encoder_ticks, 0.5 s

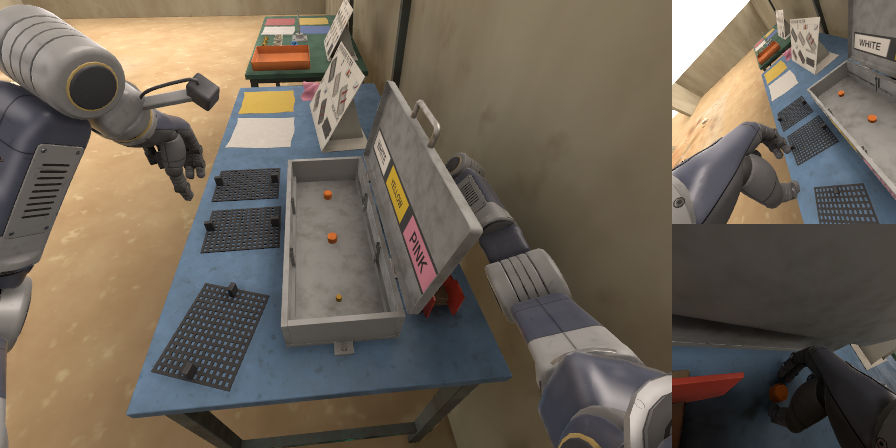R joints 24 66 -36 24 66 -68 -68, 683 -273 17, 0 0 -100, 65 76 0, 40, tips 15 19 124, 24 74 126, 6 74 125, -10 40 66, -22 39 60. L joints 30 81 -44 96 50 -112 40, 532 166 323, 0 0 -100, -100 0 0, 40, tips 15 -19 125, 24 -74 126, 6 -74 125, -10 -40 66, -21 -39 60. Torso joints 553. Base. Head -8 45. Camera 115 -12 616, 70 -10 -71, -14 -99 0
2316,2795,1640,2318,2802,1273,1279,40,15,19,124,24,74,126,6,74,125,-10,40,66,-22,39,60,2389,2974,1547,3141,2616,779,2503,40,15,-19,125,24,-74,126,6,-74,125,-10,-40,66,-21,-39,60,553,0,0,2048,1957,2561

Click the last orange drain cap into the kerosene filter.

2317,2794,1639,2320,2801,1272,1280,27,15,26,124,24,66,126,6,67,125,-10,41,66,-21,39,59,2389,2974,1547,3142,2616,779,2503,40,15,-18,125,24,-74,126,6,-74,125,-10,-41,66,-21,-39,60,553,0,0,2048,1959,2561
